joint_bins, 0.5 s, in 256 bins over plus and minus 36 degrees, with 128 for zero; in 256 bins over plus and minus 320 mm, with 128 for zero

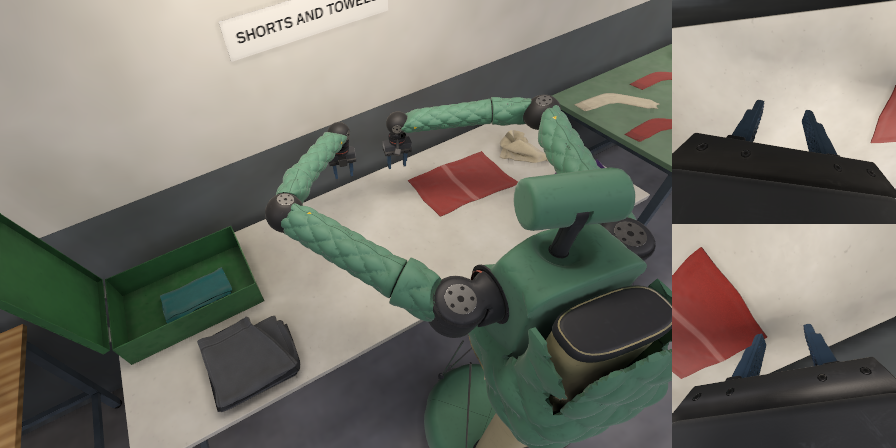R joints 99 18 -102 83 -81 82 -107, 861 51 202, 0 0 -100, 18 98 0, 54. L joints 103 41 -109 85 -79 81 31, 903 278 202, 0 0 -100, -18 -98 0, 54. Torso joints 673. Base. Camera -324 595 1317, 65 -13 -75, -32 -94 -11

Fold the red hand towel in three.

128 127 128 127 128 128 128 125 128 128 128 128 128 128 127 126 128 127 78 114
